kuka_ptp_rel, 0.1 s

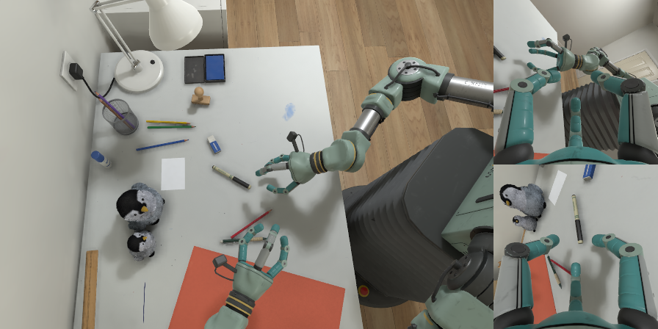R joints 66 -1 -95 95 35 -68 -94, 501 237 74, 57 58 -59, -41 -42 -81, 58, tips 0 -37 147, 32 19 147, -32 18 147. L joints -9 64 17 92 -64 97 -112, 382 377 222, 26 -96 -14, 3 -13 99, 54, tips 0 35 146, 30 -17 147, -30 -18 147. Torso joints 307. Camera 391 480 962, 19 -24 -95, -75 -66 2

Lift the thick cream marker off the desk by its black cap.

R: PTP_REL {A1 0.08, A2 -0.02, A3 0.03, A4 0.06, A5 0.23, A6 -0.05, A7 0.01}
R: GRIP(58.0)
L: PTP_REL {A1 -0.32, A2 -0.04, A3 0.31, A4 0.20, A5 0.02, A6 -0.05, A7 0.07}
